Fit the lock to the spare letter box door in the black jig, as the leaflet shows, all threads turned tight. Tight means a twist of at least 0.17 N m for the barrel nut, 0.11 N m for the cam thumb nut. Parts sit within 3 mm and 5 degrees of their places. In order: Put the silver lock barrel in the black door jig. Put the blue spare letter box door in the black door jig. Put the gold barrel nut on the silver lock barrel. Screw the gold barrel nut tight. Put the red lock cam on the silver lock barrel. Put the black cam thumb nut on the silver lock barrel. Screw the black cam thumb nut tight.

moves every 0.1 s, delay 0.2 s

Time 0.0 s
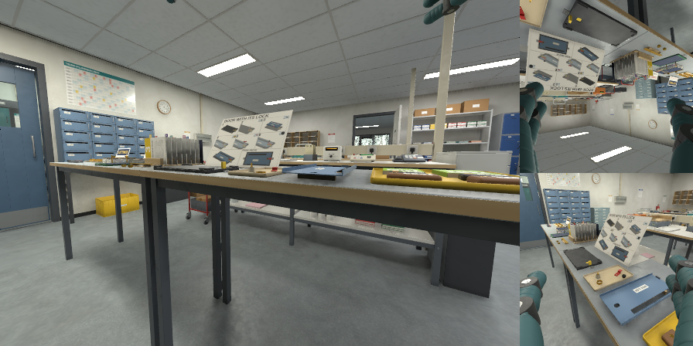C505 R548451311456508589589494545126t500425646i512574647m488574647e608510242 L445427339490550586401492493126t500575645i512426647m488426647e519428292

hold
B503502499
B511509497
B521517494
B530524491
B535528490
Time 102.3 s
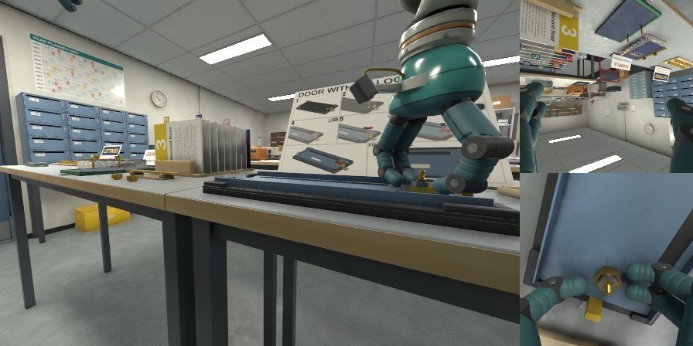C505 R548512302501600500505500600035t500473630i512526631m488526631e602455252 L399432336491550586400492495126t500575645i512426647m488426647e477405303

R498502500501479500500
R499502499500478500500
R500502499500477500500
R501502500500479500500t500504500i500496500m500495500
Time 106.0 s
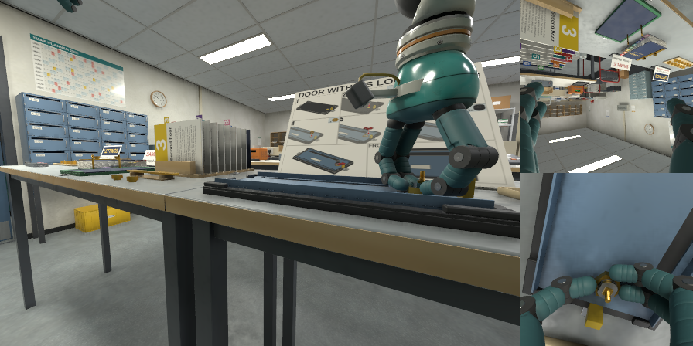C505 R547513302500600500511500599016t500482629i512511630m488519631e601457252 L399433336491550586400492495126t500575645i512426647m488426647e477405303

hold
Ri500493496m500484493
hold
R502500500500505500500
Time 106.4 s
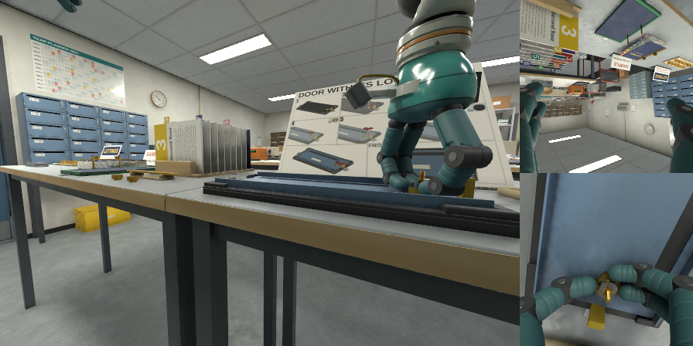C505 R547513302500600500516500599016t500482629i512510630m488519631e602456252 L399433336491550586400492495126t500575645i512426647m488426647e477405303

R502500500500509500500
R502501501500511500500
R502501501500511500500
R502501500500507500500
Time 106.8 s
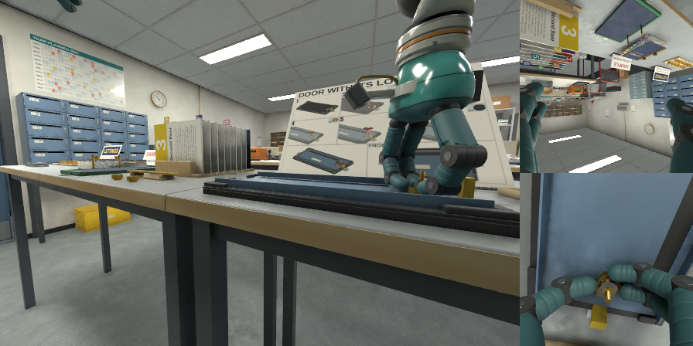C505 R547513302500600500523500597016t500482629i512510630m488520632e601456252 L399433336491550586400492495126t500575645i512426647m488426647e477405303

R502501500
hold
Rt500514492i500496497m500483491
R500500500500500500500
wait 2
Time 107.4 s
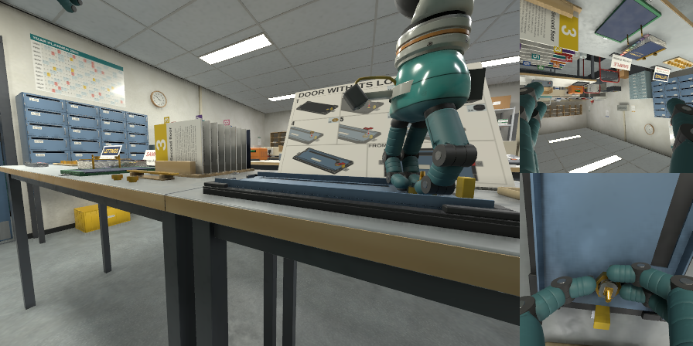C505 R547513303500600500530500595015t500482630i512509629m488520632e601455252 L399433336491550586400492495126t500575645i512426647m488426647e477405303

hold
Rt500512493i500497498m500485492
Rt500505497i500499499m500493497
Rt500499500i500501500m500500501
Rt500498500i500502500m500502500
Rt500496500i500504500m500503500
Rt500496500i500505500m500504499
Rt500490501i500516501m500508499
Rt500494500i500516501m500506499
Rt500497500i500515501m500502499
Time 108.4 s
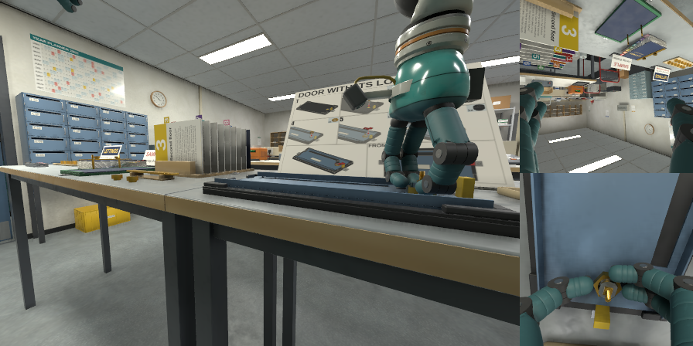C505 R547513303500600500530500595021t500478629i512511629m488523632e601455252 L399433336491550586400492495126t500575645i512426647m488426647e477405303

Ri500506501m500498500
R500500500i500501501m500497500
R501500500500499500500
R501500500500498500500m500499499
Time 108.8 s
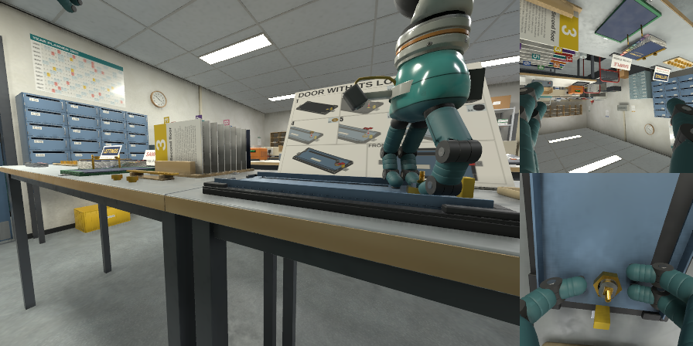C505 R547513303500600500530500595037t500473630i512527630m488527631e601455252 L399433336491550586400492495126t500575645i512426647m488426647e477405303

R501500500500495500500i500499500
R501499500500493500500
R500499500500492500500
R500499500500492500500
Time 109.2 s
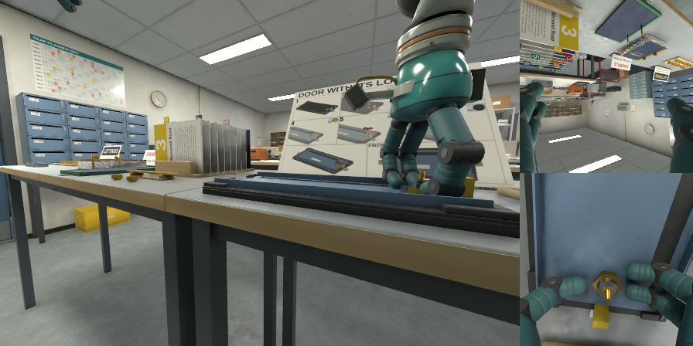C505 R547513303500600500527500596035t500473630i512526631m488525631e601456252 L399433336491550586400492495126t500575645i512426647m488426647e477405303

R500499500500492500500
R500498500500492500500
R500499500500493500500
R500499500500495500500
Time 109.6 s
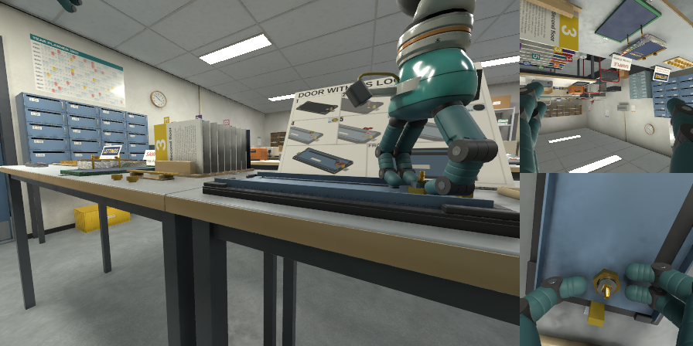C505 R547512302500600500515500599035t500473630i512526631m488525630e601456252 L399433336491550586400492495126t500575645i512426647m488426647e477405303

R500500500500497500500
hold
R500500499
hold
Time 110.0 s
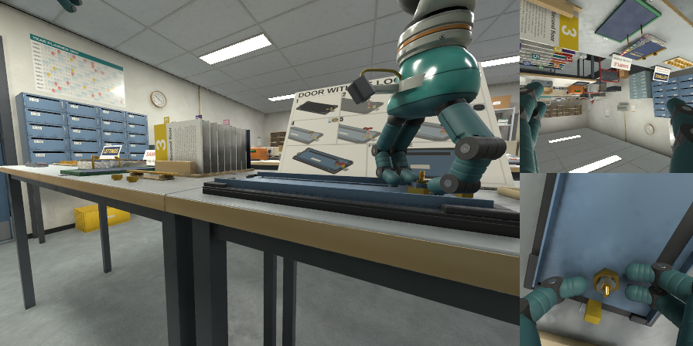C505 R547512303500600500507500600035t500473630i512526631m488525630e601456252 L399433336491550586400492495126t500575645i512426647m488426647e477405303

hold
R500501500500494500500
R500502500501487500500
R500503499501484500500
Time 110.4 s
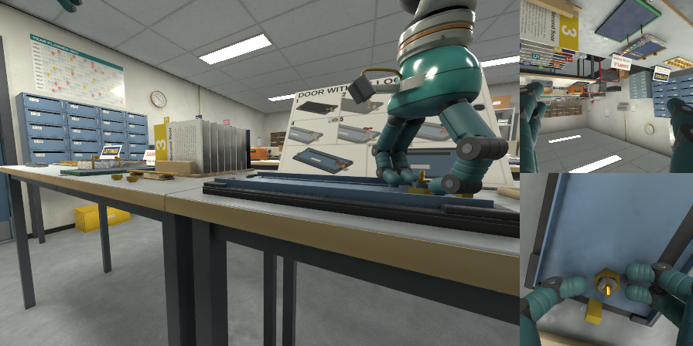C505 R547512302500600500506500600035t500473630i512526631m488525630e602456252 L399433336491550586400492495126t500575645i512426647m488426647e477405303

R501502499500484499500
R501501500500489499500
R500501501500495500500
hold
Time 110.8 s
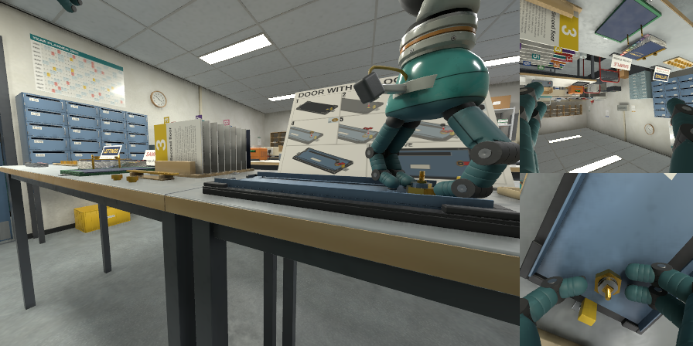C505 R547513302500600500485500599035t500473630i512526631m488525630e602458252 L399433336491550586400492495126t500575645i512426647m488426647e477405303

Rt500502500i500497500m500498500
Rt500505500i500495500m500495500
Ri500495500
Rt500504500i500495500m500495500
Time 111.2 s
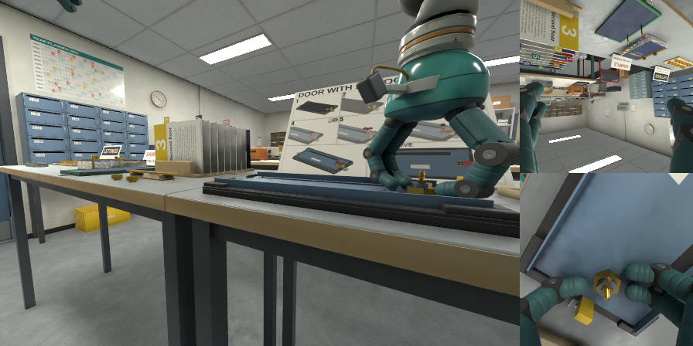C505 R547513302500600500480500598032t500475630i512524631m488524630e602458252 L399433336491550586400492495126t500575645i512426647m488426647e477405303

Rt500503500i500495500m500495500
Ri500495500m500495500
Rt500503500i500495500m500495500
Rt500503500i500495500m500501500
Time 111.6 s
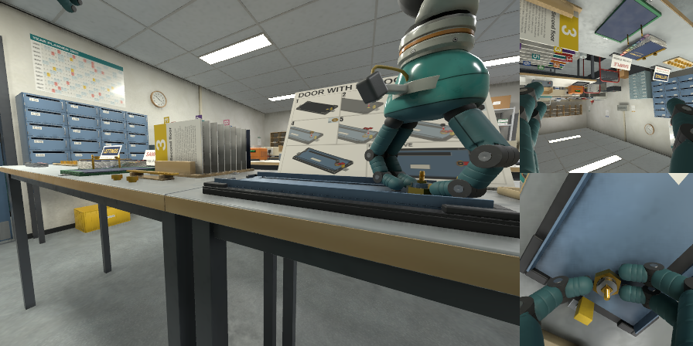C505 R547513302500600500480500598023t500479630i512519631m488519630e602458252 L399433336491550586400492495126t500575645i512426647m488426647e477405303

Rt500499500i500495500m500501500
Ri500495500
Rt500500499i500499500
Rt500505498i500497498m500496499
